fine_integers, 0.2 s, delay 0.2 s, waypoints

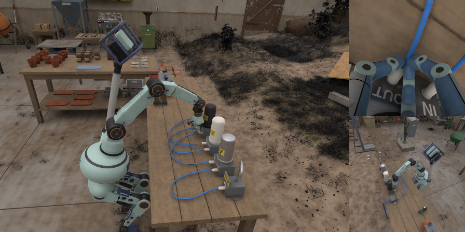R 546 114 42, 5 0 -100, -1 100 0, 1, tips 0 -13 146, 7 4 147, -1 5 146. Base. Camera 155 -1310 1015, 13 86 -50, 99 -13 4
54578,11363,4161,-135,30964,-65,109,0,-1259,14641,684,415,14701,-139,485,14563,0,0,0

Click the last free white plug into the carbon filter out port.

54456,11314,4163,-157,30779,-45,6005,0,2720,11360,-3717,-2180,9112,3804,-2207,9117,17,-19,-2
